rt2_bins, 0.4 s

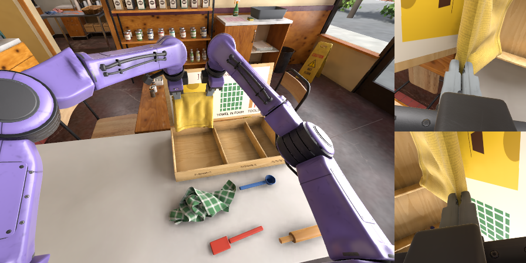R 695 -51 304, 40 10 -91, 90 16 41, 5. L 672 82 304, 41 4 -91, -90 -17 -41, 6. Base. Head 0 46. Camera 131 0 647, 70 0 -72, 0 -100 0

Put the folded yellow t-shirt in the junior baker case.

0 138 129 106 128 128 128 255 138 130 106 128 127 128 255 128 128 128 128 128
